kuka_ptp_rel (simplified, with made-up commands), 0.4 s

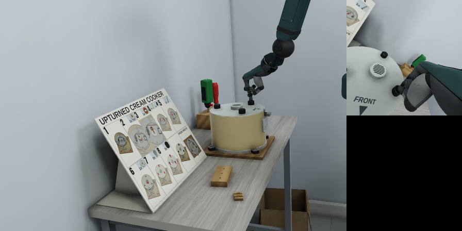R joints 77 26 134 -23 0, 181 -461 183, 3 -12 -99, 22 -97 12, 0, tips 21 44 80, 18 45 124, 6 44 74. Torso joints 720. Base. Camera 1092 635 499, -44 -86 -25, -87 48 -10

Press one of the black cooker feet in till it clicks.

PTP_REL {A1 0.06, A2 -4.90, A3 0.41, A4 4.31, A5 0.00}
SET_index({index_x -0.1, index_y 1.2, index_z 0.3})
